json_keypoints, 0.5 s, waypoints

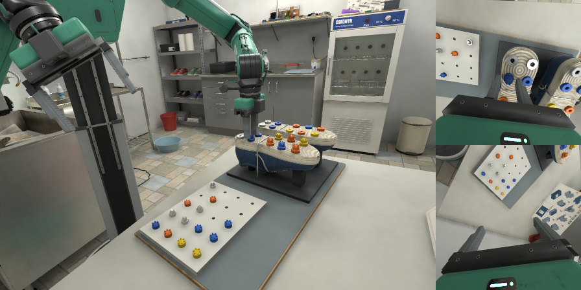R 517 13 365, 31 36 -88, 15 90 42, 110. L 356 435 175, 0 0 -100, -37 93 0, 32. Base. Camera 952 9 439, -82 42 -38, 48 88 -7
{"right": {"points": [480.2, -30.3, 471.0, 507.6, -45.5, 338.2, 526.5, 71.2, 392.4]}, "left": {"points": [356.4, 434.7, 294.6, 346.7, 459.2, 174.7, 365.8, 410.5, 174.6]}, "base": [0.0, 0.0, 0.000]}

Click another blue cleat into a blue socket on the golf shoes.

{"right": {"points": [480.2, -30.3, 471.0, 507.7, -45.4, 338.2, 526.5, 71.2, 392.4]}, "left": {"points": [398.6, 385.2, 318.5, 388.9, 409.7, 198.6, 408.0, 360.9, 198.5]}, "base": [-0.1, 0.0, 0.000]}
